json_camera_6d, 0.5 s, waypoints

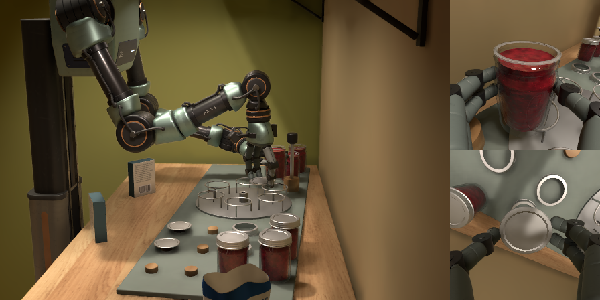R 95 71 1500, 8 97 22, -42 -17 89, 59, tips 0 -38 146, 12 38 147, -12 38 147. L 156 33 1861, 58 29 -76, -81 14 -57, 61, tips 0 40 145, 12 -38 147, -12 -39 146. Base. Camera 587, -1 -97 -23
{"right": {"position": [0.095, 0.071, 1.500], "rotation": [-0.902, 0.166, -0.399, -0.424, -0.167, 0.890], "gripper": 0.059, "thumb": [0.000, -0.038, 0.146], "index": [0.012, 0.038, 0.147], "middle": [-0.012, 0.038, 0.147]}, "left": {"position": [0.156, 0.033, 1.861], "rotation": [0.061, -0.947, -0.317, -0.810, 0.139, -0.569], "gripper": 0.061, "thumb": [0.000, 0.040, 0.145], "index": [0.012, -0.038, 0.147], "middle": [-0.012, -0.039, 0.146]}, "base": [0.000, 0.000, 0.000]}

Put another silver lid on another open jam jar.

{"right": {"position": [0.183, -0.003, 1.592], "rotation": [-0.528, 0.222, -0.820, -0.847, -0.072, 0.526], "gripper": 0.045, "thumb": [0.000, -0.035, 0.145], "index": [0.012, 0.036, 0.147], "middle": [-0.012, 0.036, 0.147]}, "left": {"position": [0.195, 0.049, 1.726], "rotation": [0.041, -0.943, -0.330, -0.916, 0.097, -0.389], "gripper": 0.046, "thumb": [0.000, 0.003, 0.133], "index": [0.012, -0.008, 0.139], "middle": [-0.012, -0.009, 0.139]}, "base": [0.000, 0.000, 0.000]}
